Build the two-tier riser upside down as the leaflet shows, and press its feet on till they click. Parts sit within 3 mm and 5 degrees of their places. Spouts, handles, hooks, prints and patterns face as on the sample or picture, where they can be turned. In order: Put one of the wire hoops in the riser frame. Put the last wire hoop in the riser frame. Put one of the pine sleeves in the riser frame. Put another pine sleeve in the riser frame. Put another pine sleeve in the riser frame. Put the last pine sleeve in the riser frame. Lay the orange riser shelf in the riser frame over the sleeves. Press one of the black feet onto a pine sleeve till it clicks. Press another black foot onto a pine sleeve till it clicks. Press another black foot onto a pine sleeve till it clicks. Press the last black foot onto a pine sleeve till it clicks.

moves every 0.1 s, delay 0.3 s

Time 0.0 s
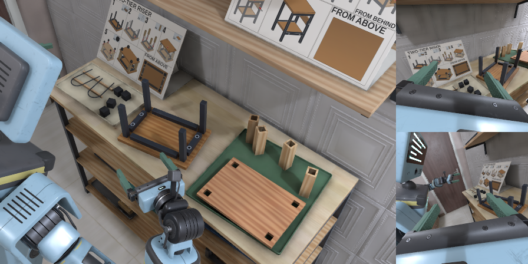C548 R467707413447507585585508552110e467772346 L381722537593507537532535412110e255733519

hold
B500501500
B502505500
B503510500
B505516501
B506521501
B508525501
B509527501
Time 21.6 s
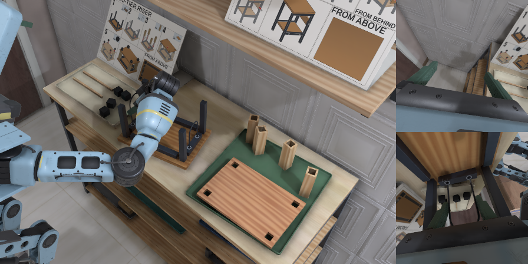C548 R446762521443576530454500411062e453738434 L324735618544564563582500443110e230731574

R500510500
R500511500
R499509501
R498506501500500499500
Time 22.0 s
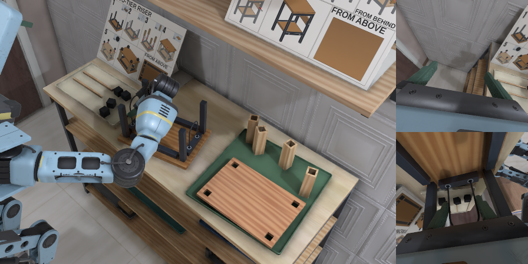C548 R446766521443577530454500411062e453740434 L324735618544564563582500443110e230731574

hold
R499502500
hold
hold
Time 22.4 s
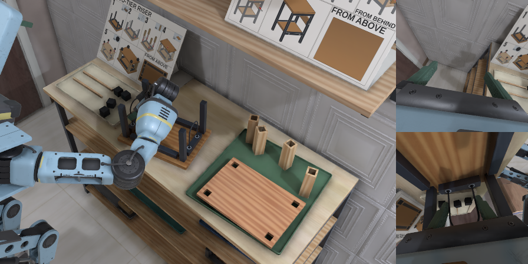C548 R446769522444577530454501411062e453741433 L324735618544564563582500443110e230731574

R500500500
hold
hold
hold
R500500500500500500512
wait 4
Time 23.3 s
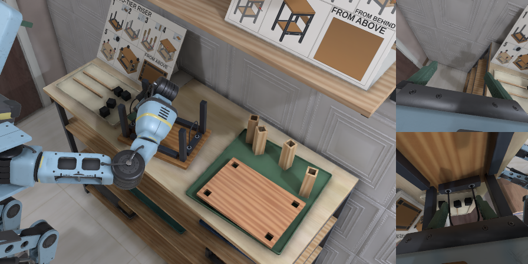C548 R446769522444577530454501411071e453741433 L324735618544564563582500443110e230731574

hold
R501497499
R504492498
R508482496
R512472494
R518461491
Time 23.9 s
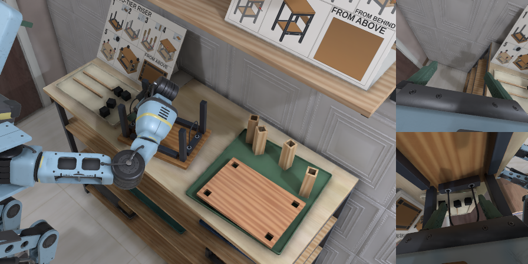C548 R446768521444577530454501411074e453740433 L324735618544564563582500443110e230731574

R522455488
R523454487
R523453488
R519460490
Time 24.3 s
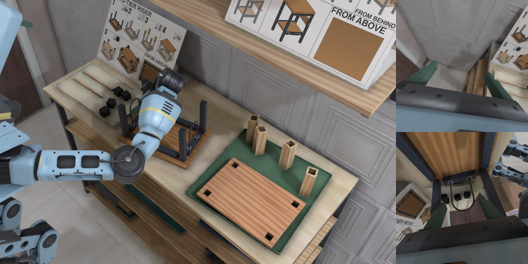C548 R454752518444577530454501411074e454734435 L324735618544564563582500443110e230731574

R515468492e499480507
R510478494e499483503
R506487496e500487502
R503494499e499493500
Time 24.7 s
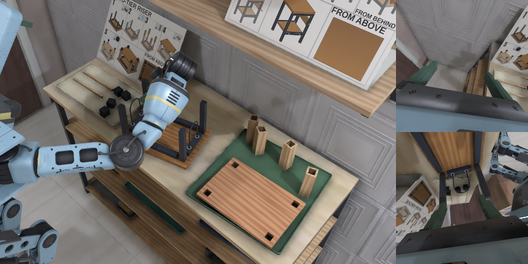C548 R462737514444577530454501411074e454727438 L324735618544564563582500443110e230731574

hold
hold
hold
hold
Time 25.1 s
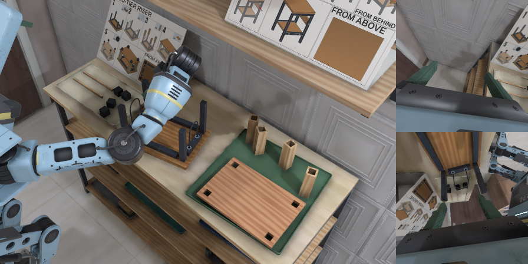C548 R464731512444577530454501411074e454721439 L324735618544564563582500443110e230731574

B501497499
B504492497
B507486495
B509481493
B511475491
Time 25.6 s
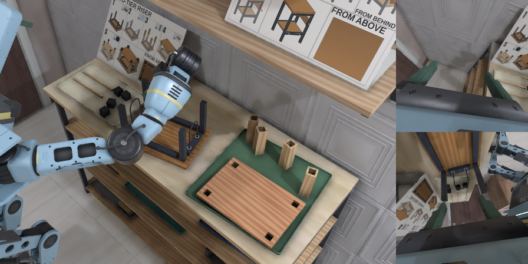C548 R464731512444577530454501411074e454721439 L324735618544564563582500443110e230730574

R501500499 B513471489
B515468488
B516466487
B517464486
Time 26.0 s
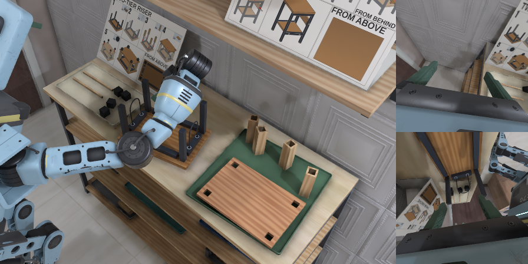C548 R474731508445577531452501412074e462721434 L336735616545564562581500441110e241730574

B517464486
B516464486
B516465487
B515467488
